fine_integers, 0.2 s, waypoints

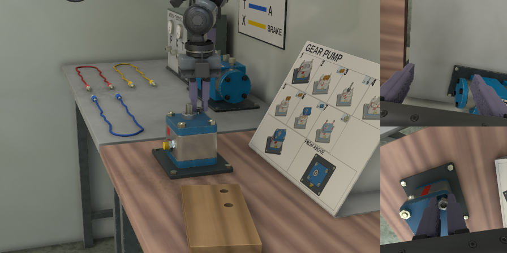R 376 5 125, 0 0 -100, 99 -14 0, 16. L 479 282 215, 0 0 -100, 0 100 0, 94. Base. Camera -37 -1259 500, 28 91 -31, 96 -29 0
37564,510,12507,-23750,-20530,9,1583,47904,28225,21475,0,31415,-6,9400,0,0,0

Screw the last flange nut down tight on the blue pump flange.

37563,508,12407,-27949,-14296,1,0,47901,28221,21469,0,31415,-1,9400,-22,-21,-1
